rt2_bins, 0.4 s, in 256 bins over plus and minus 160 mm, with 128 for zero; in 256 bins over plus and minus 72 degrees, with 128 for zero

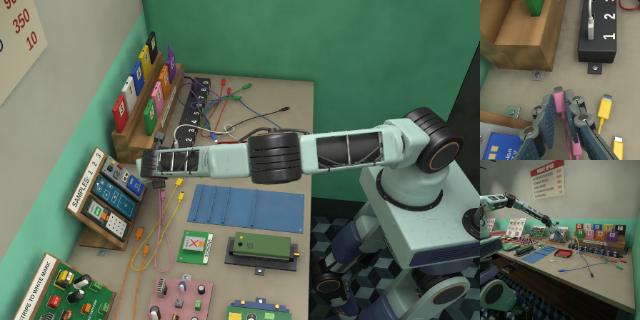R 615 -317 53, 4 -64 -76, -100 -6 -1, 15. Base. Camera 547 647 1044, -13 -69 -71, -98 18 0

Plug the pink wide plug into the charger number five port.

0 128 128 130 128 128 128 255 128 128 128
